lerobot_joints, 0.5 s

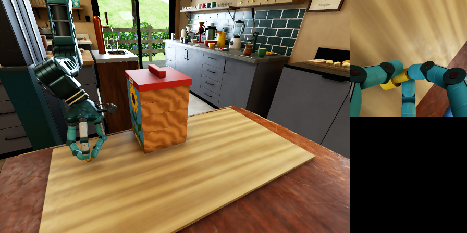R joints 82 17 82 30 -87 48, 199 -493 62, 4 -60 -80, -76 -54 37, 9, tips 0 -17 151, 7 4 148, -12 7 151. Torso joints 769. Base. Camera 353 -915 400, 21 85 -48, 98 -22 3
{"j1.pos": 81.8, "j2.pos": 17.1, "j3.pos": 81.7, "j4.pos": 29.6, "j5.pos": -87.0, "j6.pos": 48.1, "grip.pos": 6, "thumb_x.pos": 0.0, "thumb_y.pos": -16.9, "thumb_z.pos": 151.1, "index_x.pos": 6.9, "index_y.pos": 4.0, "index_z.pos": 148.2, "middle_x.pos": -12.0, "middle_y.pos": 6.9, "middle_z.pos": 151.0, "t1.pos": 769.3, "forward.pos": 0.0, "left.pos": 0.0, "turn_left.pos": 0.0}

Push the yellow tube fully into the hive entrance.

{"j1.pos": 80.7, "j2.pos": 32.7, "j3.pos": 56.3, "j4.pos": 32.3, "j5.pos": -108.5, "j6.pos": 55.8, "grip.pos": 0, "thumb_x.pos": 0.0, "thumb_y.pos": -10.6, "thumb_z.pos": 148.2, "index_x.pos": 5.0, "index_y.pos": 3.0, "index_z.pos": 147.2, "middle_x.pos": -2.8, "middle_y.pos": 2.0, "middle_z.pos": 146.3, "t1.pos": 769.3, "forward.pos": 0.0, "left.pos": 0.0, "turn_left.pos": 0.0}
